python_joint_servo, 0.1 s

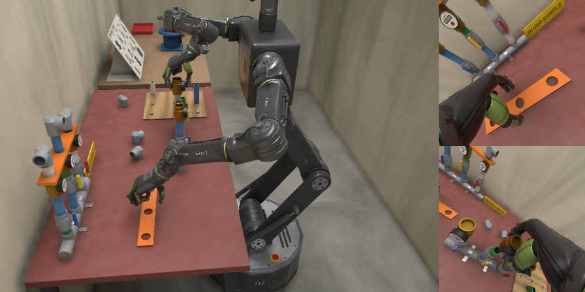R joints 94 15 -78 132 65 -112 107, 343 2 1073, 3 0 -100, 100 2 3, 44, tips 15 19 124, 24 77 125, 6 78 125, -10 43 56, -22 42 51. L joints 61 78 -89 106 49 -35 45, 455 384 838, -1 -2 -100, -100 6 1, 64, tips 15 -7 124, 24 -86 125, 6 -86 125, -10 -40 66, -21 -39 60. Torso joints 443. Base. Camera 331 1327 1702, -9 -82 -57, -100 10 2
right.servo_j([1.644, 0.268, -1.365, 2.306, 1.131, -1.949, 1.874])
right.gripper.move(0.044)
right.move_thumb(0.015, 0.019, 0.124)
right.move_index(0.024, 0.077, 0.125)
right.move_middle(0.006, 0.078, 0.125)
right.move_ring(-0.010, 0.043, 0.056)
right.move_little(-0.022, 0.042, 0.051)
left.servo_j([1.069, 1.363, -1.554, 1.846, 0.863, -0.609, 0.789])
left.gripper.move(0.064)
left.move_thumb(0.015, -0.007, 0.124)
left.move_index(0.024, -0.086, 0.125)
left.move_middle(0.006, -0.086, 0.125)
left.move_ring(-0.010, -0.040, 0.066)
left.move_little(-0.021, -0.039, 0.060)
torso.move(0.443)
base.move(0.000, 0.000, 0.000)

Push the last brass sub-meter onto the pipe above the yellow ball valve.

right.servo_j([1.672, 0.261, -1.423, 2.309, 1.134, -1.900, 1.916])
right.gripper.move(0.029)
right.move_thumb(0.016, 0.034, 0.121)
right.move_index(0.023, 0.070, 0.124)
right.move_middle(0.006, 0.071, 0.123)
right.move_little(-0.021, 0.042, 0.051)
left.servo_j([1.094, 1.336, -1.622, 1.839, 0.748, -0.621, 0.939])
